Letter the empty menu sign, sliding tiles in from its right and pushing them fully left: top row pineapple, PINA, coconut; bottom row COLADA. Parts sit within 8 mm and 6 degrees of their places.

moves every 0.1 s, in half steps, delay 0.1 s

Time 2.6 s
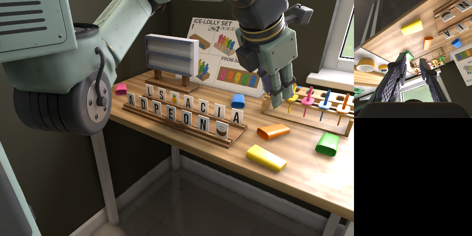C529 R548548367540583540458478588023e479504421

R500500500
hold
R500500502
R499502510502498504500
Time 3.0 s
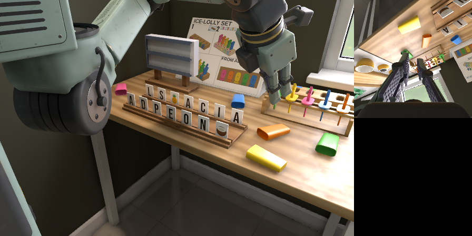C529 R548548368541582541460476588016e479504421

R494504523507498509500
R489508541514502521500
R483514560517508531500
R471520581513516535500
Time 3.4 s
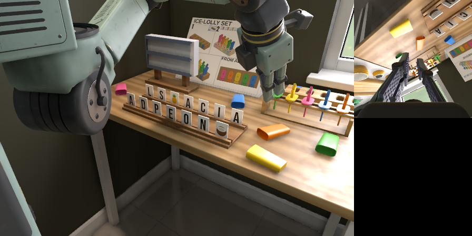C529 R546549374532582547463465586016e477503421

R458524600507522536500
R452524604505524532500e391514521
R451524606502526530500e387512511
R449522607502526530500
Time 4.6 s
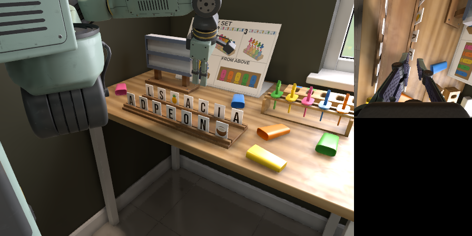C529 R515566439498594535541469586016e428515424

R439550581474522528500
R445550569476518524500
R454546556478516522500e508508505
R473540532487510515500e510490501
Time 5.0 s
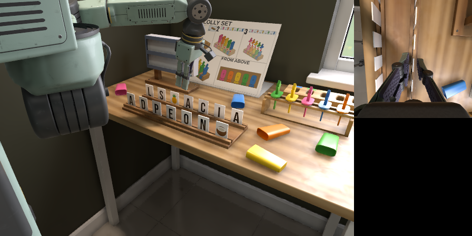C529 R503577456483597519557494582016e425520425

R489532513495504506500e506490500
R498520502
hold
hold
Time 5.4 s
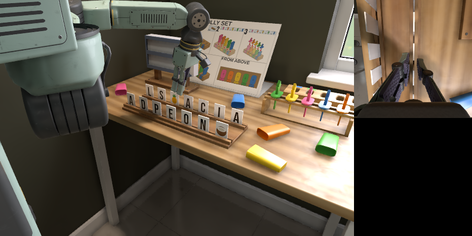C529 R500582459479597515559501580016e426519425

hold
hold
R500510500
R500520500
R500530500
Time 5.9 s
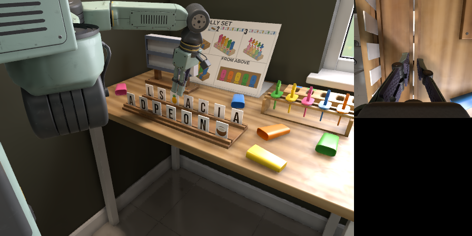C529 R500584459479597515559500580016e426520425

R500534500
R500528500
R500520500
R500510500
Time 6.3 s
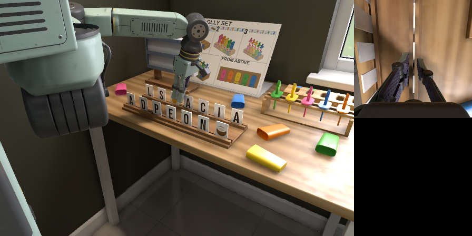C529 R500590459479597515559500580016e426523426

hold
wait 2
R500500500500500500483
hold
hold
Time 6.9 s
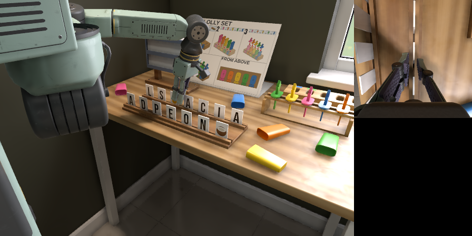C529 R500591459479597515559500580016e426523426

hold
hold
hold
hold
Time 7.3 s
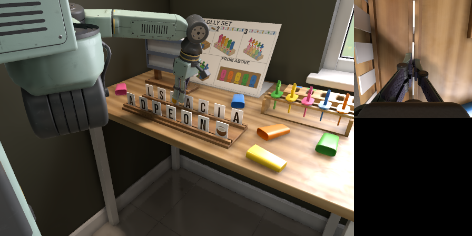C529 R500591459479597515559500580002e426523426

hold
R500490500
R500474500
R502454502502500498500
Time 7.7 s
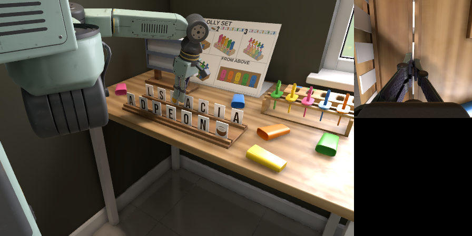C529 R500590459479597515559500580002e426523426

R505438508505500494500
R518432525517504483500
R534434549532508469500
R548438568537514463500
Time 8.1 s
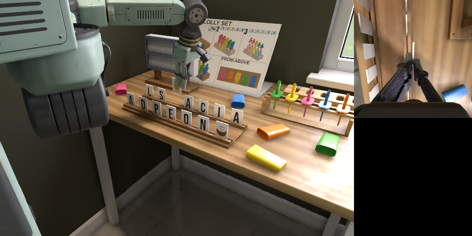C529 R503577462488596524560488579002e424518424

R553442580534518469500
R557442586523520482500
R559446585508518499500
R560456571493508515500
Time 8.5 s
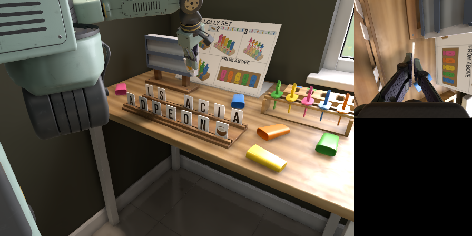C529 R514564479509591541565463566002e422517423

R560470545478490524500
R558478525468478531500
R544484516468474531500
R523488514476476526500
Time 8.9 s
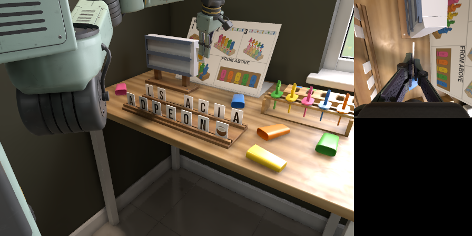C529 R526558488490597524564487576002e450513428

R497494516487484517500
R481498518
R483500511
hold
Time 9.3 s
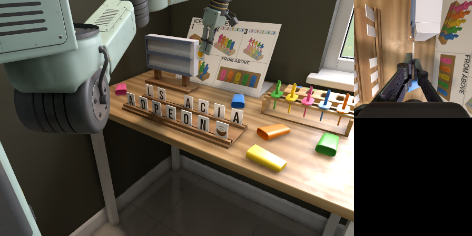C529 R525556492479597515557500582002e469513427

R500500500
hold
hold
R498502500
R496502502
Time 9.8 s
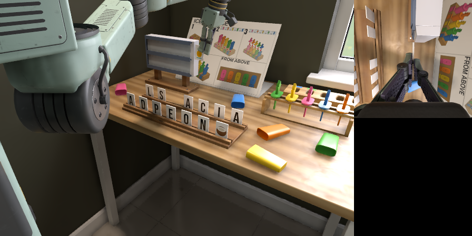C529 R525556492479597515557500582002e468513427

R492502505
R491500507
R491500507
R491500507
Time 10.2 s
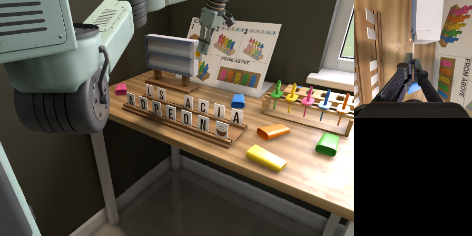C529 R523557493479597515557500582002e467513427

R491500507
R491500507
R491500507
R491500507
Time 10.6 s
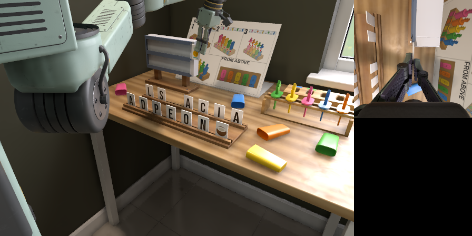C529 R521557494479597515557500582002e466513427

R491500507
R491500507
R491500507
R491500507
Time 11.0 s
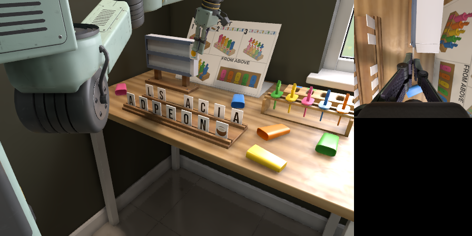C529 R519557496479597515557500582002e465513428

R491500507
R491500507
R491500507
R491500507
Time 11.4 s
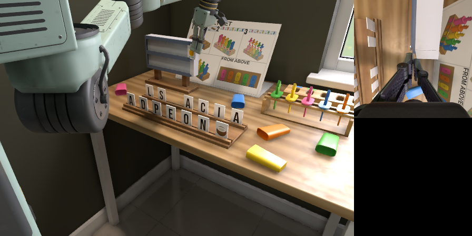C529 R517557497479597515557500582002e465513428

R492500505
R496500502
hold
hold
R496500502500498500511
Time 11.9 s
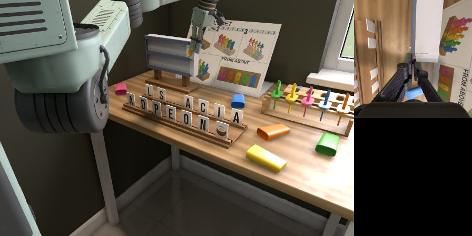C529 R517557498479597515558500582002e464514428

hold
hold
hold
R500500502
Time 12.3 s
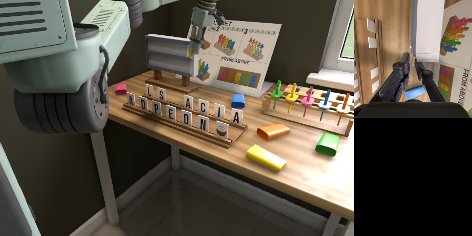C529 R516557497479597514557500582015e464514428

R513500491
R526502480504498498500
R526506470515494489500
R509508467528486476500
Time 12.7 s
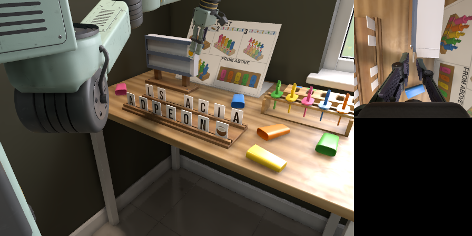C529 R519557496480597515557499582017e464513428

R483512469537482463500e351502494
R468514475540480455500e338512483
R455520468540484455500e335524470
R441528447539496461500
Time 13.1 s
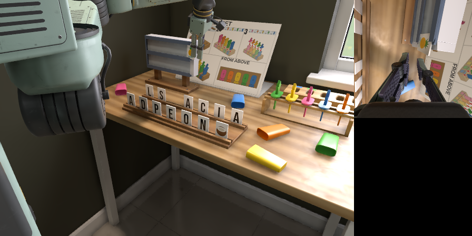C529 R517559490499592538543466584017e438513426

R432534425534514473500
R432538411524530496500
R436542403510536519500
R437544399495532533500
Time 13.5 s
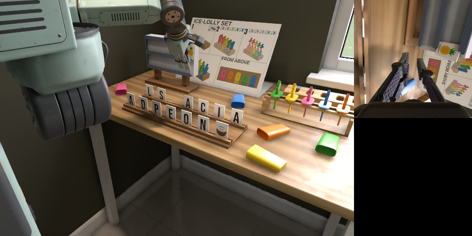C529 R504566475519579559540439569017e405519414

R439542397479522538500
R445536398459506542500
R454530401447492544500
R465522413447482542500
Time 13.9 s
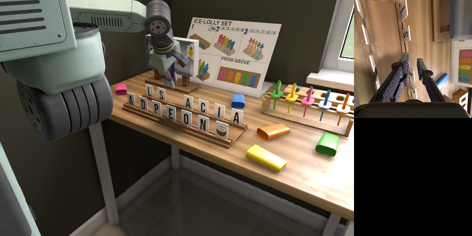C529 R493574456510586549562456565017e399513407

R474522434457482536500
R487526461474488522500
R495526484487494511500
R498514496
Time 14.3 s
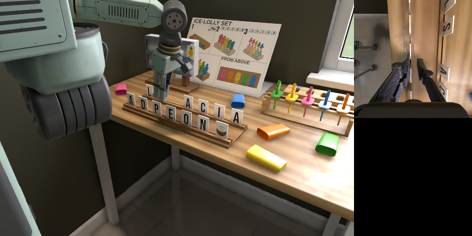C529 R486580439481597518560497580017e409508413

hold
R500500500
hold
R500504500
R500514500
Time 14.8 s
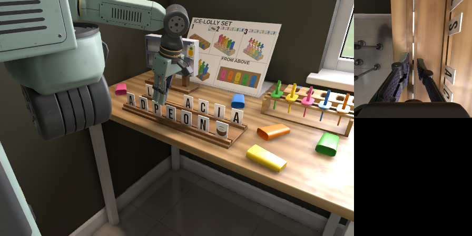C529 R486582439479597515559500581017e410509414

R500526498
R500534500
R500534500
R500526500
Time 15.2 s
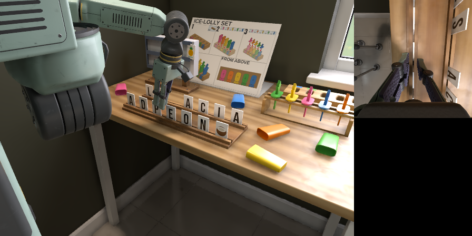C529 R485587438479597515559500581017e410511415

R500518498
R500508500
hold
hold
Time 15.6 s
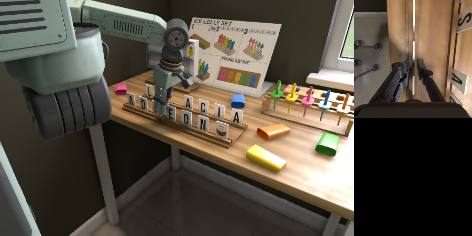C529 R486591438479597515559500581017e411513416

R500500500500500500483
hold
hold
hold
hold
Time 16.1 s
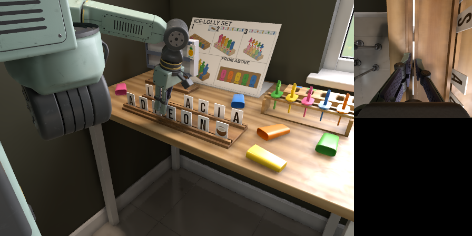C529 R486591438479597515559500581006e411513416

hold
R498498500
R498486500
R500468500
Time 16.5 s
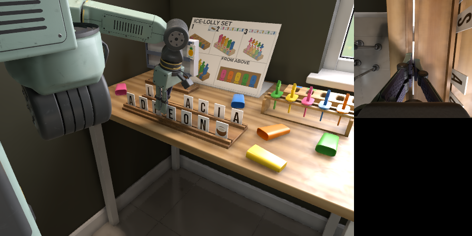C529 R485591439479597516559500581002e411513416

R504448506504498496500
R511436513511498487500e480484480
R527440532526494470500e458526481
R542454551540490455500e444556483
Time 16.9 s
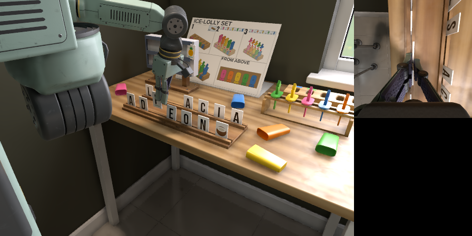C529 R487581440483597519558494581002e408509413

R558458569546494448500
R568458575542502452500
R577456580535512467500
R579456582527520486500
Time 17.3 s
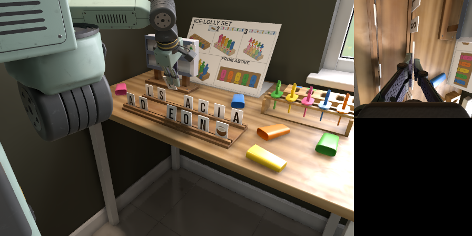C529 R498571453513588546547454575002e400519410

R581458582518526502500
R581460582511528515500
R579464582500524524500
R577468580486516529500
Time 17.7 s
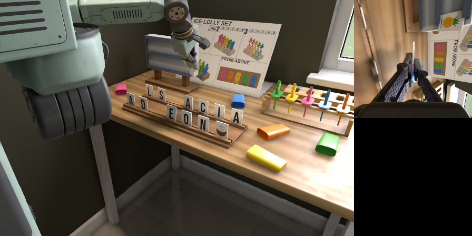C529 R514562470523581554558444560002e412517418

R561478563473498532500
R542488545465482535500
R529492532463474535500
R518496527467472533500
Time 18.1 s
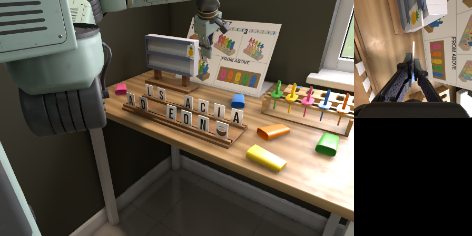C529 R527557484503593537568471567002e442511426

R508498525470474531500
R492500523482482520500
R480500520
R479500514
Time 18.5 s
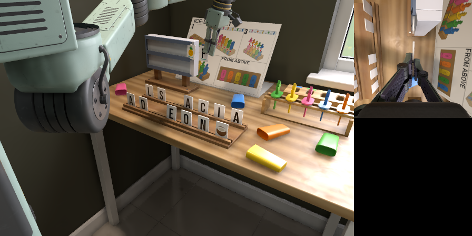C529 R529557489480597514558500582002e469512427

hold
hold
R502500500500500502500
hold
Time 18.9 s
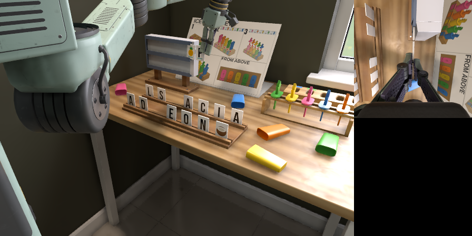C529 R526557491479597515557500582002e468512427

hold
hold
R498500500
R496500502
R492500505
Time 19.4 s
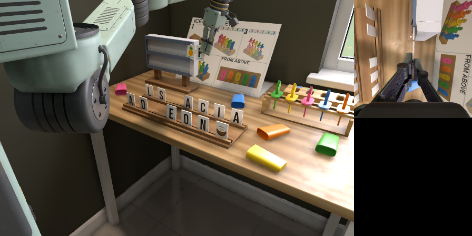C529 R526557491479597515557500582002e469512427

R491500507
R491500507
R491500507
R491500507
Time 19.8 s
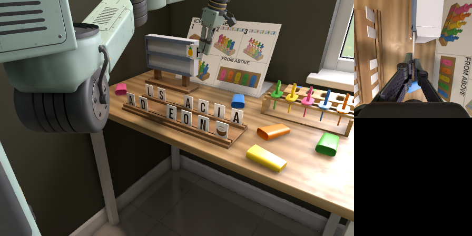C529 R524557492479597515557500582002e468512427

R491500507
R491500507
R491500507
R491500507
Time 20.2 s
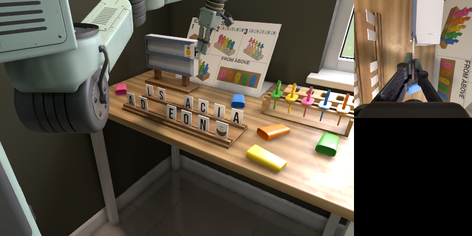C529 R522557493479597515557500582002e467512427

R491500507
R491500507
R491500507
R491500507
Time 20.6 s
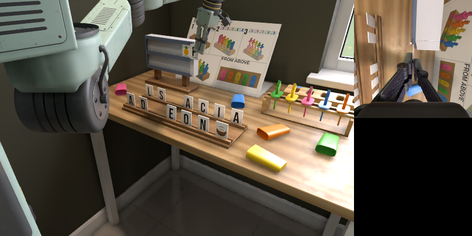C529 R520557495479597515557500582002e466512427

R491500507
R491500507
R491500507
R491500507
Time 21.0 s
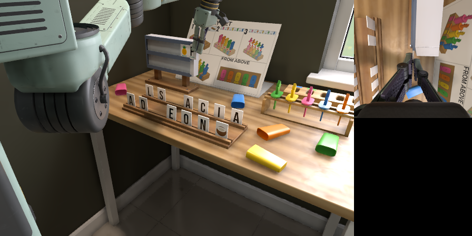C529 R518557496479597515557500582002e465512427

R489500507
R492500505
R496500502
hold
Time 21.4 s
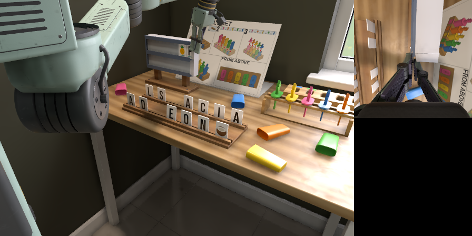C529 R517557498479597515557500582002e464512427

hold
R498500500500500500511
hold
R498500502
hold
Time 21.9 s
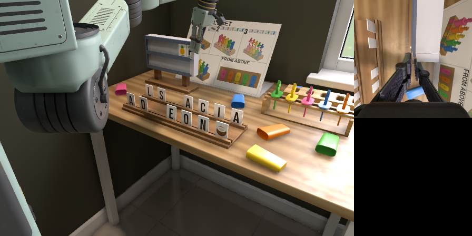C529 R516557497479597514558500582009e464512427

hold
hold
R504500498
R517500489
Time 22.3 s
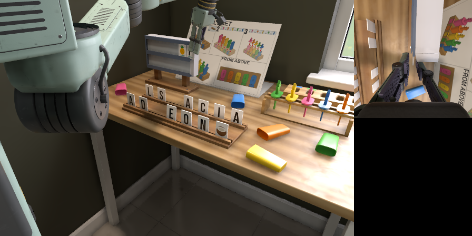C529 R517557498479597514558500582016e464512427

R534504475506500496500
R545510460513504485500
R543516456522508474500
R533520457529510463500
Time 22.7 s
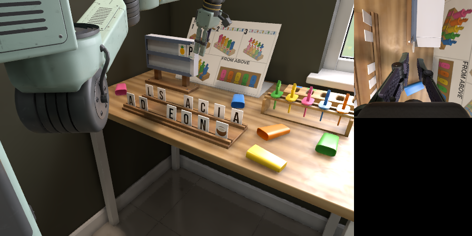C529 R523558493484597519558494581017e461512427

R529524457535512457500
R526530448536514455500
R528538425538516455500
R526540404529514465500
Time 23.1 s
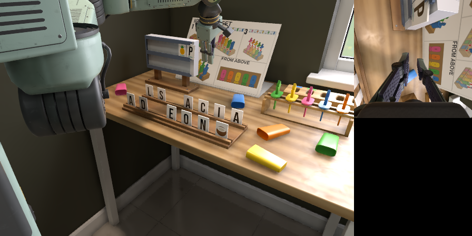C529 R529563483513589543558458570017e436513426

R523540390
R518538384494502504500
R517534386478496524500
R515530390465490539500
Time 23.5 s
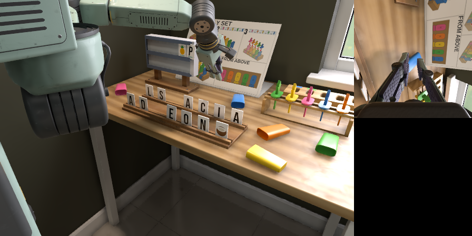C529 R534571461527581552555443561017e427515424

R513524397458486550500
R512520407456486550500
R511516419462486545500
R509520441471490535500
